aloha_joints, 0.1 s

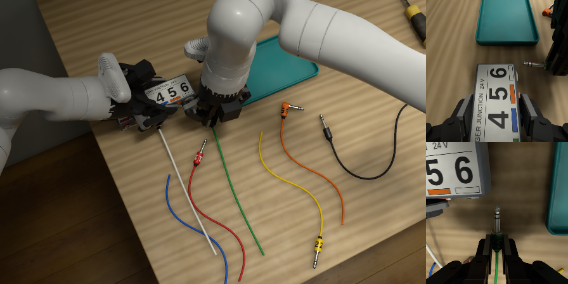R joints 19 64 -30 42 19 76 142, 636 30 41, -6 13 -99, -2 -99 -13, 11. L joints -20 74 -52 59 -1 53 89, 712 102 36, 5 -77 -64, -100 -6 0, 53. Camera 336 185 885, 28 -16 -95, -38 -93 4
[-0.347, 1.293, -0.906, 1.033, -0.019, 0.929, 1.550, 0.62, 0.336, 1.125, -0.524, 0.740, 0.338, 1.324, 2.473, 0.13]

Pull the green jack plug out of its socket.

[-0.347, 1.294, -0.906, 1.035, -0.020, 0.927, 1.552, 0.50, 0.397, 1.190, -0.475, 0.569, 0.357, 1.490, 2.441, 0.00]
